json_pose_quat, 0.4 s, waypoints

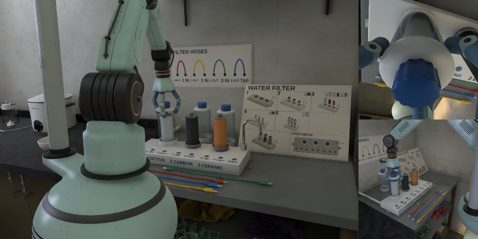R 446 338 188, 1 1 -100, 11 -99 -1, 72, tips 0 -45 146, 38 20 146, -37 23 146. Base. Camera -372 -605 495, 66 70 -27, 71 -70 -6
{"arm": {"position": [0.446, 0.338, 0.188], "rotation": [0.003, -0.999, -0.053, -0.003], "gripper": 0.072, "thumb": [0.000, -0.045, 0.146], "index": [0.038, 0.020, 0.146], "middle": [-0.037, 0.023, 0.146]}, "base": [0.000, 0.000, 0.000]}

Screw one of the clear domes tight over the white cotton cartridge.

{"arm": {"position": [0.444, 0.337, 0.188], "rotation": [0.002, -0.996, 0.086, -0.002], "gripper": 0.057, "thumb": [0.000, -0.015, 0.137], "index": [-0.001, 0.006, 0.130], "middle": [-0.008, -0.007, 0.131]}}
